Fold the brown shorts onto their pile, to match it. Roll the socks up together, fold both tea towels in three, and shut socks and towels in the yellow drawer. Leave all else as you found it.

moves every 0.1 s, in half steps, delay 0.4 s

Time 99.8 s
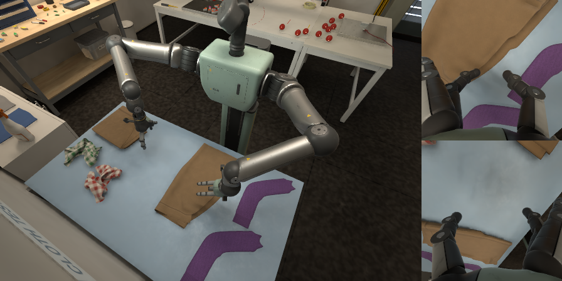C552 R413713418500600500505500600105t500437645i523603629m500561647r477600632e388620483 L510719346492595530599510495046t500532645i523399631m500469646r477397629e581618346

R501498479500490500500t500507500m500489500 L490494494483534501500
R501498479498488499500t500508500m500489500 L490494494483532501500
R502496478498488499500t500509500m500488500 L489494496483532501500
R503496479500490500500t500509500m500490500 L490494494483534501500
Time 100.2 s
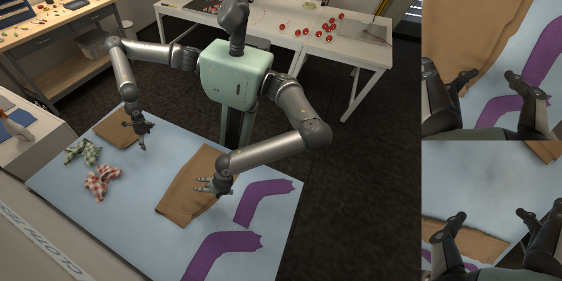C552 R412713413500600501498499600086t500445645i523603629m500548646r477600632e389619478 L507718345497598520595509469048t500533645i523399631m500468646r477397629e574613347

R503498476500490500500t500509500m500495500 L490494494485534502500e482496503
R503498476500490500500t500508500m500496500 L488494493487532502500e487506499
R503496476499490502500t500508500 L488494493490534501500
R504496477499488502500t500504500 L490496494495536501500
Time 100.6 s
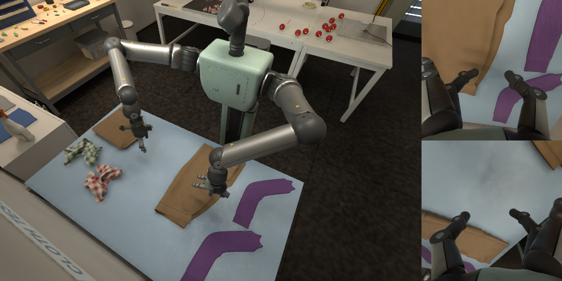C552 R412712408500600500489500599065t500453645i523603629m500536646r477600632e390618474 L505717343500600508584504445048t500533645i523399631m500468646r477397629e569609349

R504498477500488500500t500505500 L490494494497536501500
R506498475500488500500t500505500 L488494493499536502500
R506496475500488500500t500501500 L489496491500536500500
R507496474500488500500t500504499i500499501m500493499r500502498 L489496491500536500500
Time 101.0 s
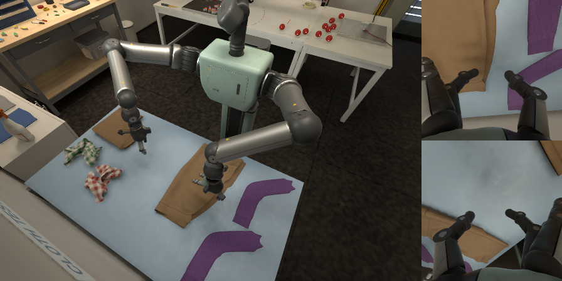C552 R412712403500600500482500598054t500460645i523603629m500532647r477600632e391617469 L502717341500600501569500428048t500533645i523399631m500468646r477397629e567609349

R507498474500490500500t500502500i500500499m500499500r500503497 L488494493500538500500e487510499
R508498475500488500500t500503499i500499500m500497499r500503498 L488494493499538502500
R509498473499488502500t500501500i500501499m500503500r500504496e514488469 L489496491499536502500
R510496471499488502500t500501500r500503497e514488469 L489496491500536500500
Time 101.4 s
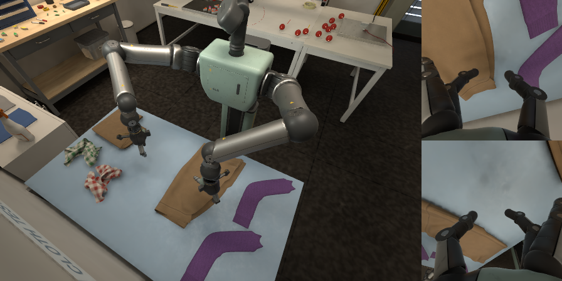C552 R413712398500600500473500596050t500464645i523603629m500532647r477600632e392617463 L499716339500600500547500412048t500533645i523399631m500468646r477397629e563607350

R509496473500490500500m500503501 L489496491500536500500
R508498475500490500500 L488494493500536500500e482502503
R509498473500488500500 L486494492500536500500e487512499
R510498471498488499500 L488496493500536500500e484510500
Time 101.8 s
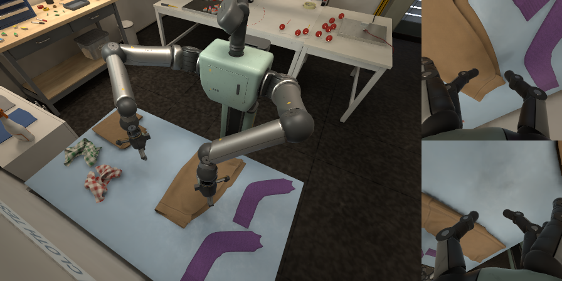C552 R415712390500600500464500593046t500466645i523603628m500530646r477602629e395615457 L496715337500600500516500401048t500533645i523399631m500468646r477397629e561608351

R510496471498488499500 L491496492499536502500
R509496473499488502500 L489496491499536502500
R511498474499490502500 L488494493498536499500
R512498472500490500500 L488494493498538499500e482508503
